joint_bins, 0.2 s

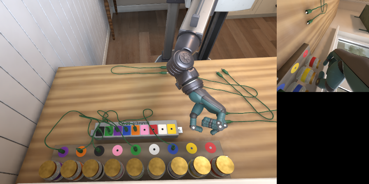R joints 17 81 177 70 -50 -157, 852 -100 120, 89 -10 -45, 12 99 1, 7, tips 17 30 104, 18 66 105, 7 36 87, -8 32 78, -18 33 70. Torso joints 609. Base. Camera 1022 -259 582, -55 -11 -83, -12 99 -5

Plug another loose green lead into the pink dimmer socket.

128 128 128 128 128 128 19 128 128 128 128 128 128 128 128 128 128 128 128 128 128 128 128 125 154 128
